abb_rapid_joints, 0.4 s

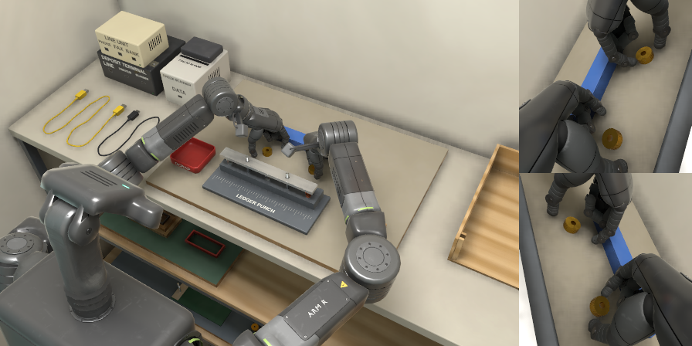R joints 98 21 -83 62 89 -59 -5, 672 -54 890, 0 0 -100, 70 72 0, 19, tips 15 22 124, 16 69 124, 7 44 69, -10 41 61, -21 40 55. L joints 80 16 -44 66 56 -78 -5, 672 76 890, 0 -1 -100, -77 63 -1, 43, tips 15 -6 124, 14 -86 126, 6 -44 74, -10 -40 66, -21 -39 59. Torso joints 186. Base. Camera -140 -473 1876, 55 40 -74, 53 -84 -6
T_ROB_R: MoveAbsJ [98.3,20.9,-82.8,62.2,89.3,-59.0,-5.5], vmax, fine, tool0;
T_ROB_R: g_MoveTo 19.2;
T_ROB_R: Set_thumb [15.5,22.1,123.7];
T_ROB_R: Set_index [15.8,69.1,124.4];
T_ROB_R: Set_middle [6.5,43.5,68.8];
T_ROB_R: Set_ring [-10.2,40.6,60.6];
T_ROB_R: Set_little [-20.9,39.9,54.9];
T_ROB_L: MoveAbsJ [79.5,15.7,-44.1,66.5,56.3,-78.5,-4.7], vmax, fine, tool0;
T_ROB_L: g_MoveTo 43.2;
T_ROB_L: Set_thumb [14.8,-6.4,124.4];
T_ROB_L: Set_index [14.5,-85.6,125.7];
T_ROB_L: Set_middle [6.0,-43.7,74.2];
T_ROB_L: Set_ring [-9.6,-40.4,65.7];
T_ROB_L: Set_little [-21.0,-38.9,59.2];
Set_torso [185.7];
Set_base [0.0,0.0,0.0];

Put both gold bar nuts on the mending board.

T_ROB_R: MoveAbsJ [98.3,20.8,-82.8,62.1,89.2,-58.9,-5.5], vmax, fine, tool0;
T_ROB_R: g_MoveTo 30.3;
T_ROB_R: Set_thumb [15.0,16.4,124.7];
T_ROB_R: Set_index [15.5,77.3,125.4];
T_ROB_R: Set_middle [6.5,44.2,67.6];
T_ROB_R: Set_ring [-10.0,41.3,59.8];
T_ROB_R: Set_little [-21.3,40.3,54.5];
T_ROB_L: MoveAbsJ [79.5,15.6,-44.2,66.2,56.3,-78.6,-4.8], vmax, fine, tool0;
T_ROB_L: g_MoveTo 25.6;
T_ROB_L: Set_thumb [15.3,-15.2,124.2];
T_ROB_L: Set_index [15.5,-79.5,125.7];
T_ROB_L: Set_middle [6.0,-43.7,72.7];
T_ROB_L: Set_ring [-9.7,-40.4,64.8];
T_ROB_L: Set_little [-20.9,-39.3,58.2];
Set_base [-0.2,0.2,0.0];
